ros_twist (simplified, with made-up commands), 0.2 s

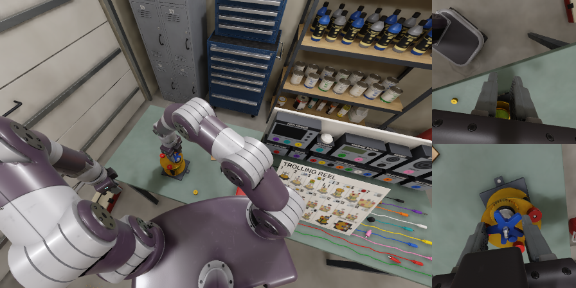R 444 99 176, 0 1 -100, -77 63 0, 53. L 305 341 240, 0 0 -100, 87 50 0, 22. Base. Camera 11 -13 899, 53 -12 -84, -22 -98 0

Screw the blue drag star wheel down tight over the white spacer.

right_twist: {linear: {x: 0.000, y: 0.000, z: 0.000}, angular: {x: -0.02, y: 0.04, z: -0.01}}
right_gripper: {position: 0.066}
left_twist: {linear: {x: 0.000, y: 0.000, z: 0.000}, angular: {x: 0.00, y: 0.00, z: 0.00}}
left_gripper: {position: 0.022}
cmd_vel: {linear: {x: 0.000, y: 0.000}, angular: {z: 0.00}}
